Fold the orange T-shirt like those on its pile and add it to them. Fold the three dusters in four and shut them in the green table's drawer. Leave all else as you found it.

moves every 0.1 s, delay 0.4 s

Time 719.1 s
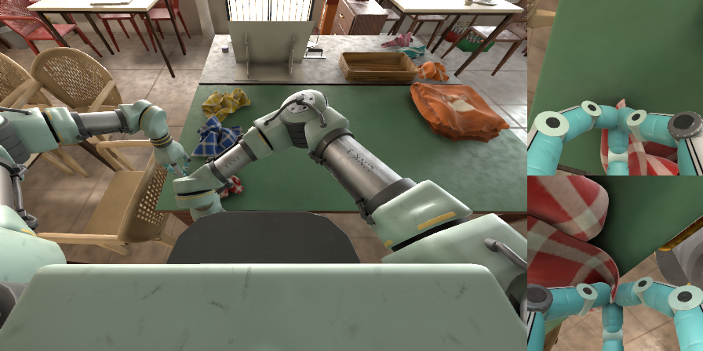C558 R456644304487598516527519406002t500489639i508503638m492502638e523561322 L424642339508598480553513584000t500508642i507499641m492499641e382554299 E500558

Rt500502501i499498501m501502502
Rt500501501i500498501m499502502
Rt500500501i501499501m499503502
R501499499t500496502i504501502m496504503
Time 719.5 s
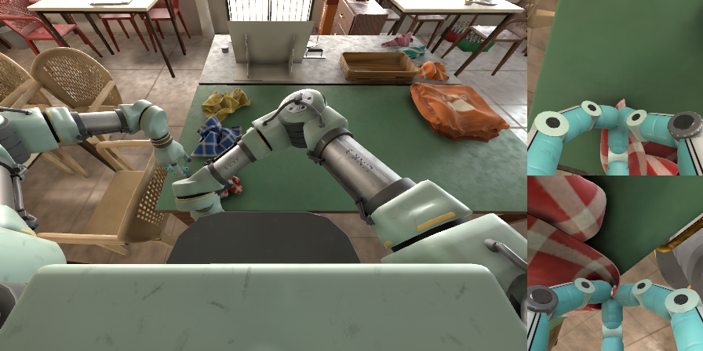C558 R457644303488598517527520406000t500488643i506504641m495500640e523561322 L424642339508598480553513584000t500508642i507499641m492499641e382554299 E500558

R502499499t500493502i508504502m492506503
Rt500492502i509505503m491506503
Ri507504502
hold
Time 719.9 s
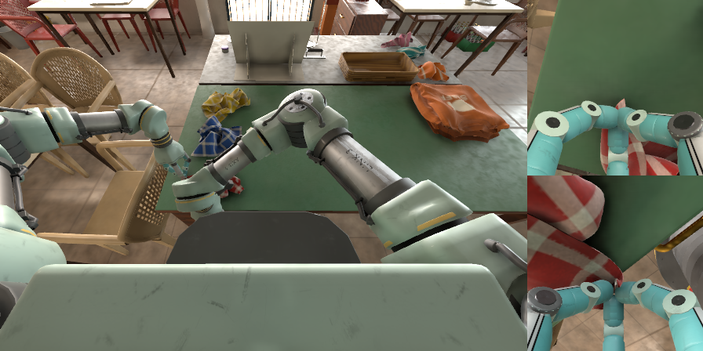C558 R457644303488598517527520406001t500489644i507505644m493503643e523560322 L424642339508598480553513584000t500508642i507499641m492499641e382554299 E500558

Rm498501500
hold
Rt500503499i496498498m504498498
Rt500508497i490494495m510494496
